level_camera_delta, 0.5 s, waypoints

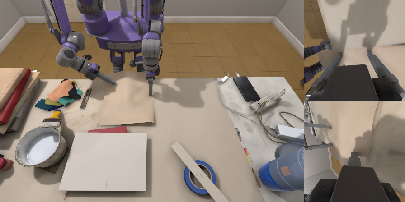R -201 612 536, 71 70 2, -70 71 -1, 0. L 0 616 512, -1 100 0, 2 0 -100, 80. Camera 629, 1 83 56, 100 -1 0

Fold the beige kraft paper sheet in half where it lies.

R506502488500500500501 L506502492500498499500
